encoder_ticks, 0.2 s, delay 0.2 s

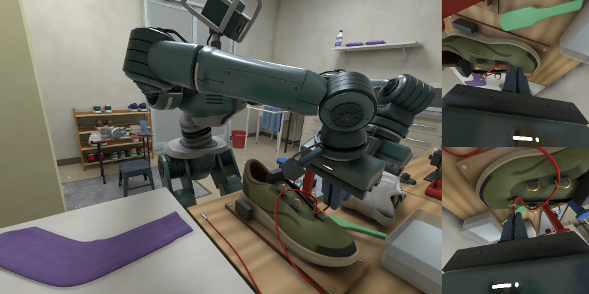R joints 99 22 -109 63 -51 72 124, 565 -74 919, -11 42 -90, -99 2 13, 5. L joints 91 5 -93 48 -64 78 132, 566 -41 926, -13 -41 -90, 99 0 -14, 5. Torso joints 336. Base. Camera 722 -453 1129, -77 55 -31, 57 82 5
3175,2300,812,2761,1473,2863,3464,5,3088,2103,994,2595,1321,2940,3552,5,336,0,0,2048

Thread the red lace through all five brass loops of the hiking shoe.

3175,2300,811,2760,1473,2862,3464,0,3089,2105,994,2601,1321,2938,3555,16,336,0,0,2048
